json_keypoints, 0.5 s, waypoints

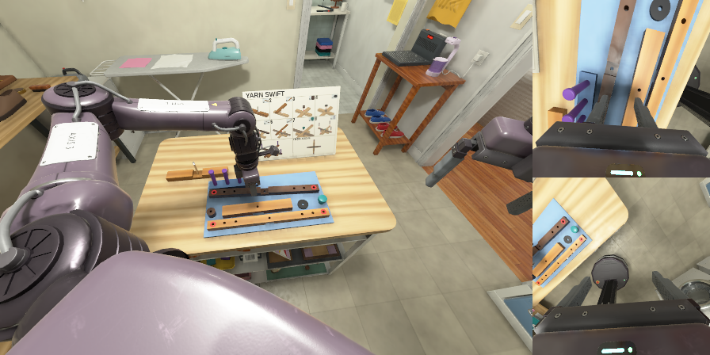R 454 -189 376, 0 0 -100, 0 -100 0, 110. L 451 270 102, 3 -4 -100, -74 -67 0, 47. Base. Head 28 51. Camera 123 37 643, 56 30 -78, 47 -88 0
{"right": {"points": [453.8, -188.8, 495.5, 453.6, -123.9, 375.5, 453.6, -253.9, 375.6]}, "left": {"points": [446.7, 274.5, 222.1, 426.3, 247.6, 102.3, 475.5, 292.5, 102.3]}, "base": [0.0, 0.0, 0.000], "head": [0.492, 0.884]}

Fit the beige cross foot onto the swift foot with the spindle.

{"right": {"points": [454.1, -190.2, 495.2, 453.9, -125.2, 375.2, 453.9, -255.2, 375.2]}, "left": {"points": [445.3, 209.2, 175.3, 418.6, 189.8, 55.2, 472.7, 228.7, 55.4]}, "base": [0.0, -0.2, 0.000]}
